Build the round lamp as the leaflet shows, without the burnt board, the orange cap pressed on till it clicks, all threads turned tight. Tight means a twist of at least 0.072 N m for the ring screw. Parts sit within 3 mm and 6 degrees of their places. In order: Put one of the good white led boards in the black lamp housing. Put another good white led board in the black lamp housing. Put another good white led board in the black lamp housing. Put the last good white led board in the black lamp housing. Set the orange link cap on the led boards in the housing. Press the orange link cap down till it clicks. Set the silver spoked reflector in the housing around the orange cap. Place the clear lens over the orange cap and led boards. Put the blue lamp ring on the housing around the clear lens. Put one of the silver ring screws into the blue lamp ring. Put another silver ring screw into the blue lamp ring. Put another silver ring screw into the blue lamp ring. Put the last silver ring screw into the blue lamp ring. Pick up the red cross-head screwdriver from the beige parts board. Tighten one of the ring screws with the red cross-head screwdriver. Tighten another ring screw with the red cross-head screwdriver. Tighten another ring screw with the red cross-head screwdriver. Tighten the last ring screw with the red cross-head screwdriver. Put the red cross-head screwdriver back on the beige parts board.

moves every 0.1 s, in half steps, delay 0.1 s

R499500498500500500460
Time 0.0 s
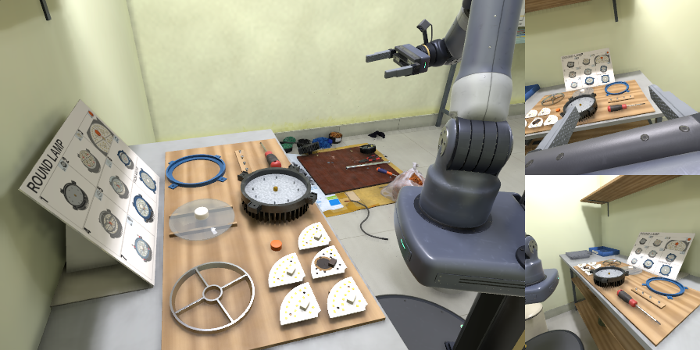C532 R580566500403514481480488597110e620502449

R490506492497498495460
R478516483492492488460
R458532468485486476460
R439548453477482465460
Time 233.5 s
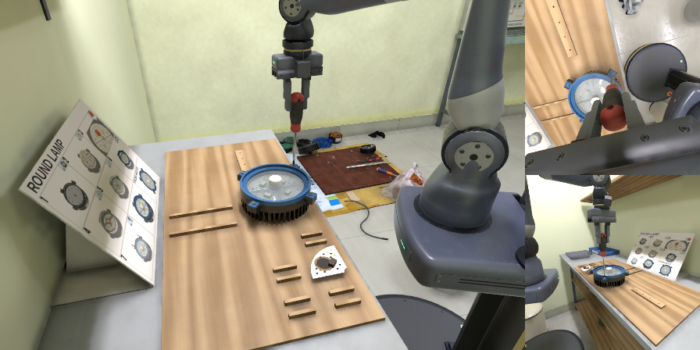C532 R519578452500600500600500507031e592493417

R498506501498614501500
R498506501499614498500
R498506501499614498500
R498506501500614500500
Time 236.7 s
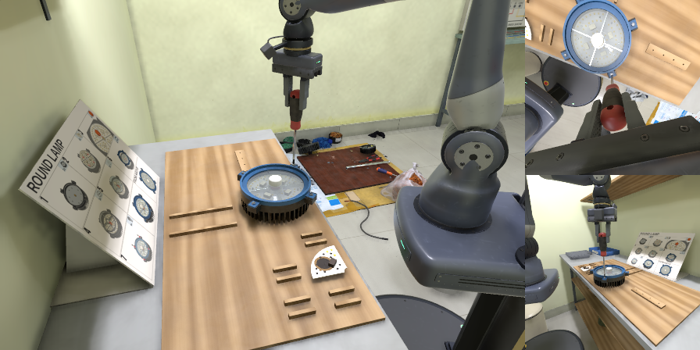C532 R518578454500600501409499542031e591493417

R500500500500386500500
R500500500500386500500
R499498498500386500500
R499498498500386500500
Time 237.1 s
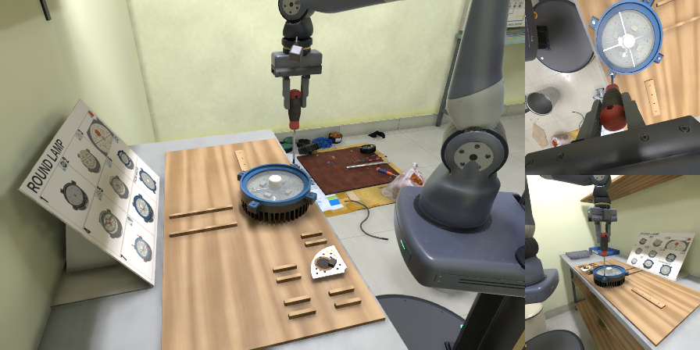C532 R518578454500600501408500460031e591493417

R501500497500386500500
R501500497500388500500
R502500499500388500500
R502498499501388502500
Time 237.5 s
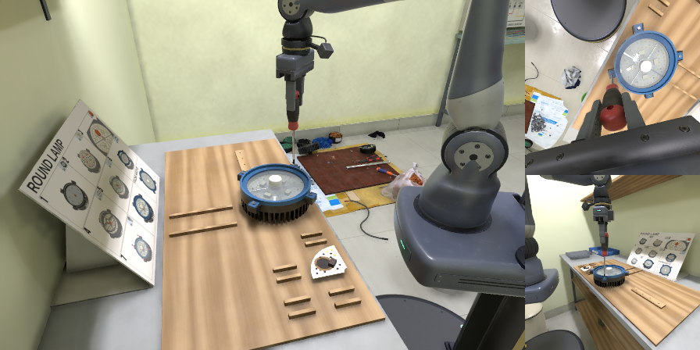C532 R518578453500600500469500405031e591493417

R502498499501386502500
R502498499500386500500
R502500499500388500500
R502500499500388500500
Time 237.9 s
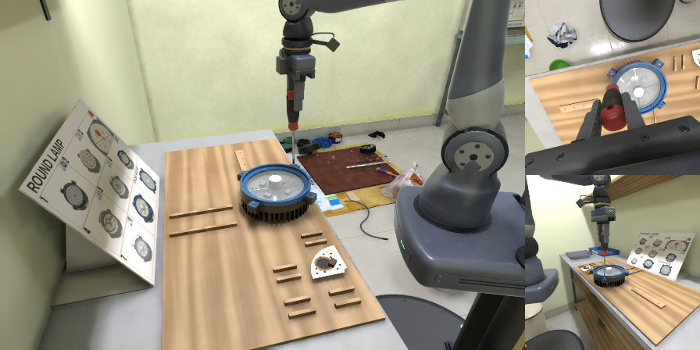C532 R518578453499600499550500414031e591493417

R504498500501386502500
R504500500501394502500
R503506501500434500500
R500512500
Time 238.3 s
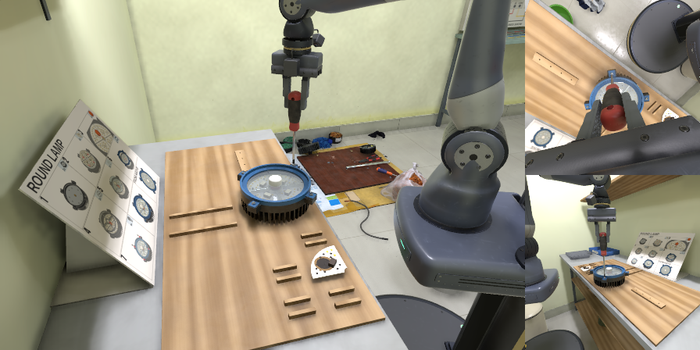C532 R519578452499600499597500474031e592493417

R500508500500496500500
R502504499
hold
hold
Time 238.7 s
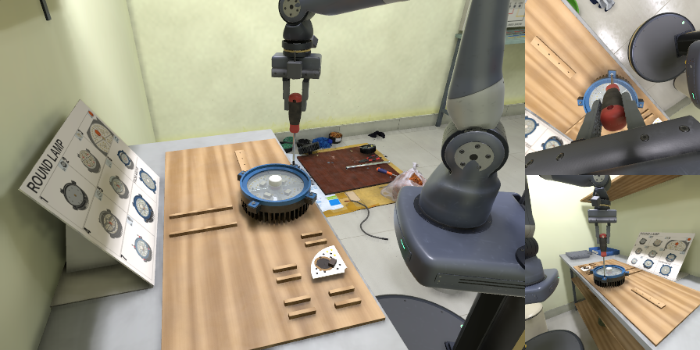C532 R518579452500600500598500479031e591493417

R500504500500548500500
R498504501500596500500
R498504501500614500500
R499504503500616500500
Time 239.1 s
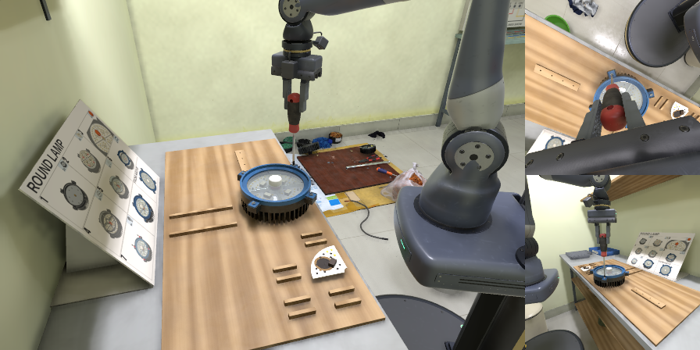C532 R518579452499600500572500430031e591494417

R499504503500616500500
R499502503500618500500
R500504504500616500500
R500504504500618500500
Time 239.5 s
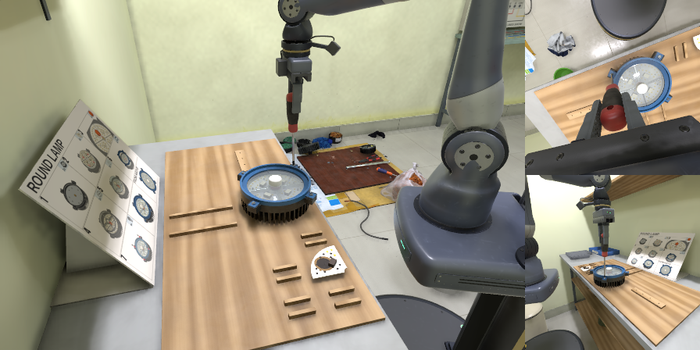C532 R518579453499600500495500400031e591494417

R502502503500616500500
R502502503500616500500
R502504503500618500500
R502504503500618500500
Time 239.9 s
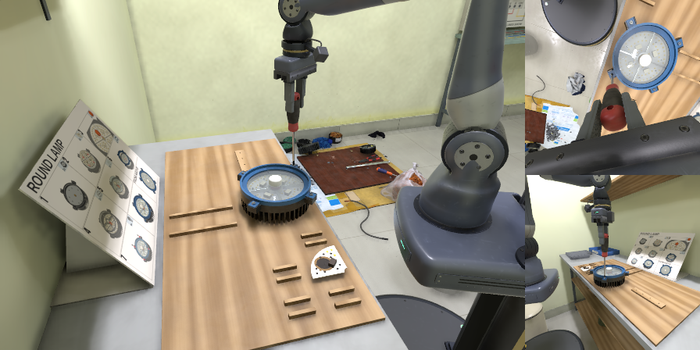C532 R518579453499600500421500439031e591494417

R503504501500616500500
R503502501500618500500
R503504501500616500500
R503504501500616500500
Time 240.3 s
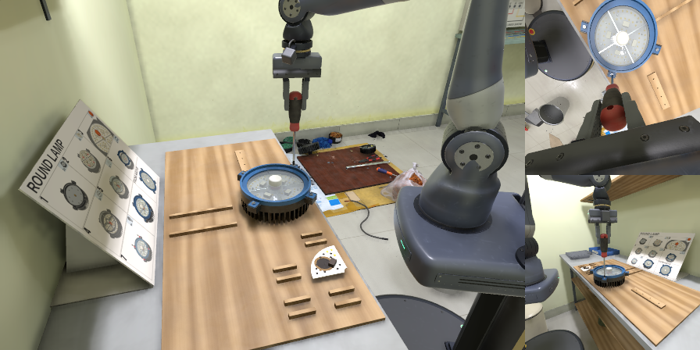C532 R518579454500600501402500520031e591494417

R503504501500616500500
R504502500500616500500
R503504498500616500500
R503504498500616500500
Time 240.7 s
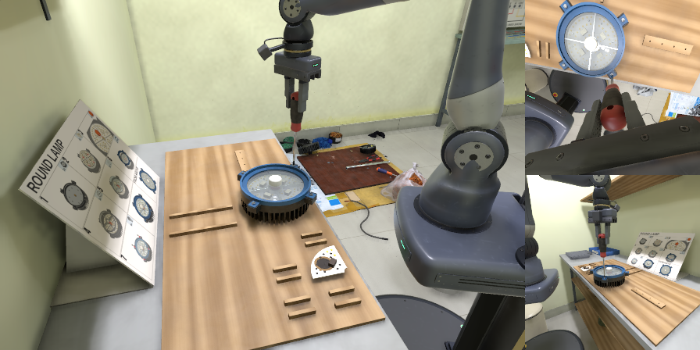C532 R519579453500600500451500587031e591493417

R502504499500614500500
R502502499500606500500
R500496500500560500500
R500490500500504500500
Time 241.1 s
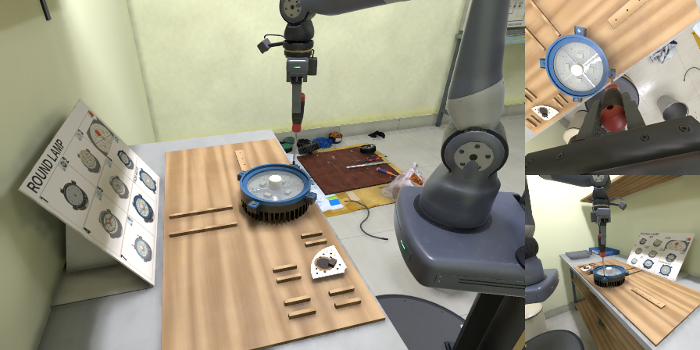C532 R519579453500600500517500598031e591493417

R501490502500448500500
R501494502500408500500
R499498503500390500500
R498498501500388500500
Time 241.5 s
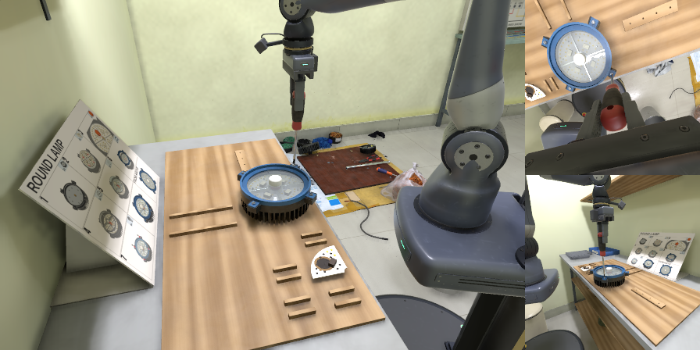C532 R519578453501600500461500592031e592493417

R498498501501388502500
R499498503501388502500
R499500503500388500500
R498500501500388500500
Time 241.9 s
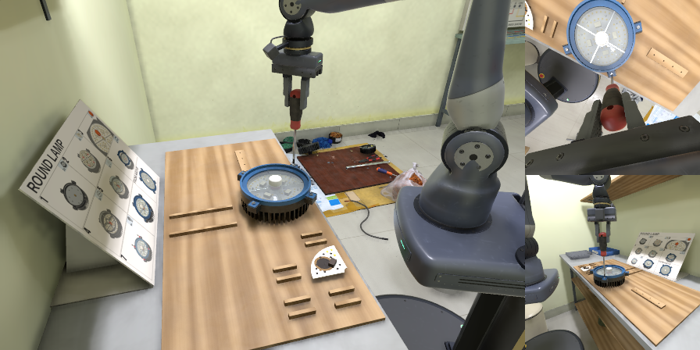C532 R519578454500600501405500532031e591493417

R499498498500388500500
R499498498500388500500
R499498498500386500500
R499500498500388500500
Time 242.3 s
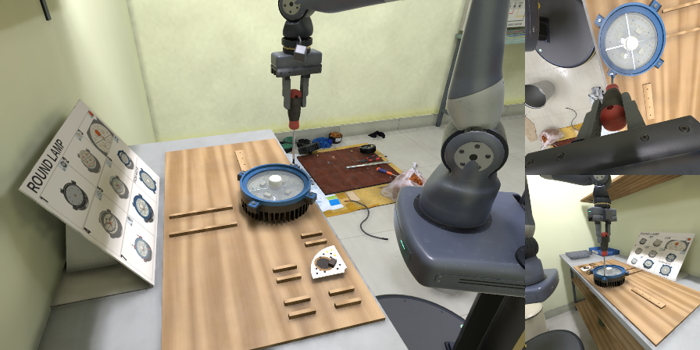C532 R518578453499600501413500450031e591493417

R499500498500388500500
R502500499500388500500
R502498499500386500500
R502498499500386500500
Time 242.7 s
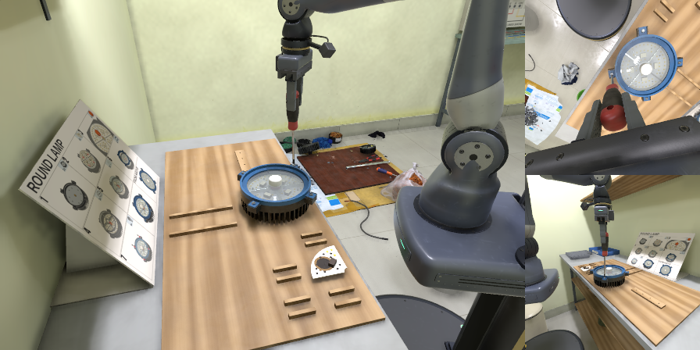C532 R518578453499600500479500402031e591493417

R501500497501386502500
R501500497501388502500
R503498498500386500500
R504498500500386500500
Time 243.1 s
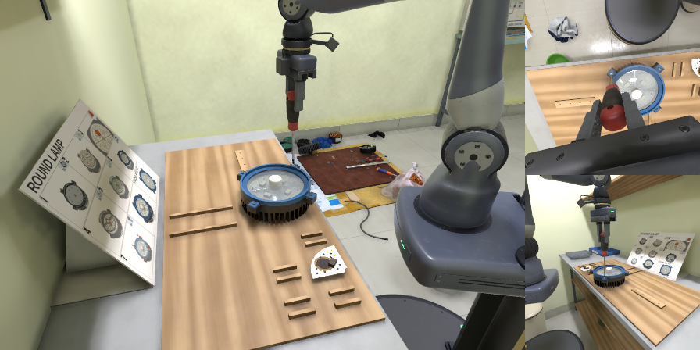C532 R518578452499600499559500419031e591493417

R503500501501388502500
R503500501501396502500
R502506499500434500500
R502512499500474500500
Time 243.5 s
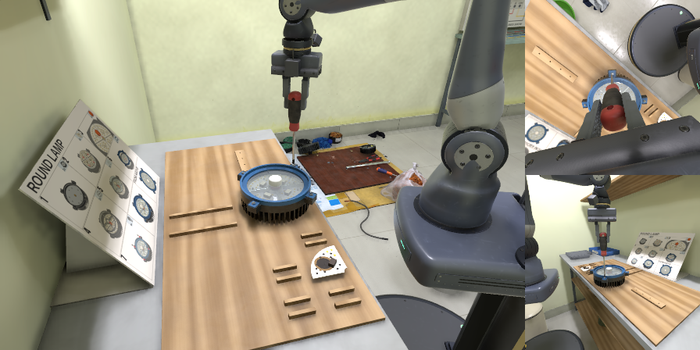C532 R518578452500600499597500477031e591493417

hold
hold
R500502500500548500500
R498504501500596500500
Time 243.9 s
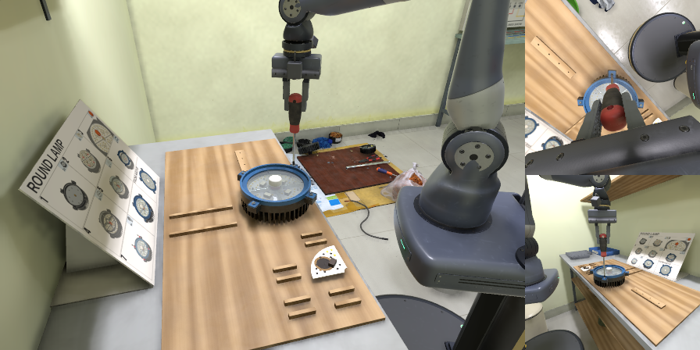C532 R518579452500600500594500466031e591493417

R499504503500614500500
R499504503498614501500
R499504503500618500500
R499504503500618500500
